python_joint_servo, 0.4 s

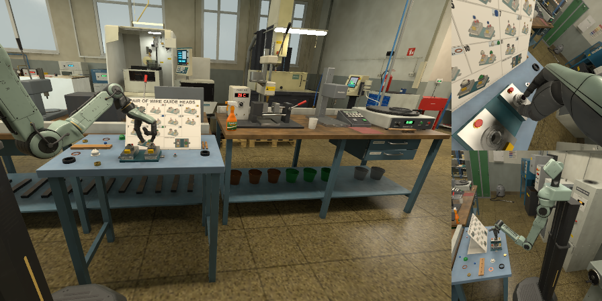R joints 33 8 112 -27 -93 36, 463 -340 960, -3 -1 -100, 21 -98 0, 12, tips 20 34 149, 21 78 150, 8 52 90, -13 48 79. Torso joints 733. Base. Camera -602 -560 1320, 92 -16 -37, -15 -99 5
arm.servo_j([0.571, 0.148, 1.954, -0.464, -1.627, 0.636])
arm.gripper.move(0.012)
arm.move_thumb(0.020, 0.034, 0.149)
arm.move_index(0.021, 0.078, 0.150)
arm.move_middle(0.008, 0.052, 0.090)
arm.move_ring(-0.013, 0.048, 0.079)
torso.move(0.733)
base.move(0.000, 0.000, 0.000)

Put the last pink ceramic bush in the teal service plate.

arm.servo_j([0.564, 0.140, 1.964, -0.463, -1.627, 0.633])
arm.move_index(0.020, 0.078, 0.150)
arm.move_ring(-0.013, 0.049, 0.079)
